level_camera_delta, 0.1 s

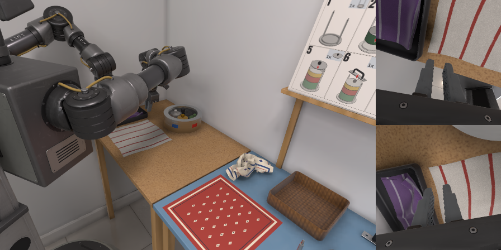R -185 522 1084, -15 97 20, 59 25 -76, 16. L -356 521 950, -15 97 20, 59 25 -77, 16. Base. Camera 1418, 2 49 87, 100 -5 0

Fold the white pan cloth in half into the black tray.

R534514463486501489500 L532516465486501489500 B500500500
